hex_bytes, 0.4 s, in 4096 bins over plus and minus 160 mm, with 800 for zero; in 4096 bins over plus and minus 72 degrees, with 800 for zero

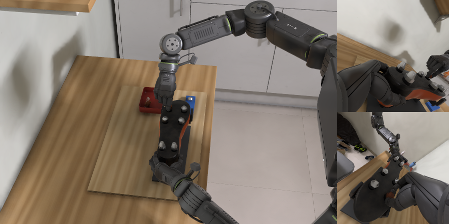R 1 965 1064, 0 100 2, -18 2 -98, 5, tips 14 27 104, 13 53 105, 6 38 53, -8 35 48, -18 35 43. L -1 1011 884, 14 26 96, 99 0 -15, 59, tips 14 -5 105, 17 -77 106, 3 -76 106, -10 -75 102, -23 -73 92. Base. Camera 1118, 0 68 73, 100 0 0

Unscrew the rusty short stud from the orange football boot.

7FB8067FD7F17F864CFFF7FB73784F7DA8CD85080080080080180E7F1800800800800800800800800800733800800800800800800800800800800800800800800800800800800
